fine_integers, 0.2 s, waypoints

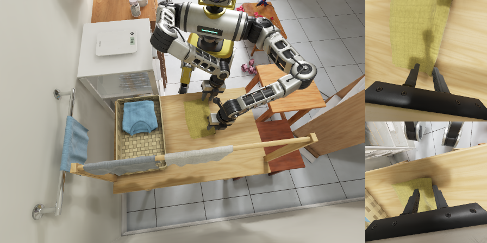R 317 63 40, 16 -17 -97, -37 90 -22, 34. L 475 127 38, 8 -20 -98, -36 91 -22, 34. Base. Camera 829 60 885, -38 -10 -92, -26 97 0
31674,6305,3956,-5891,29428,-3058,3372,47521,12698,3778,-5838,30281,-3356,3373,0,0,0

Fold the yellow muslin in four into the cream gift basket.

32134,5052,7920,-7130,29456,-1588,3972,47689,12113,7848,-7155,30211,-2288,3973,43,0,-2
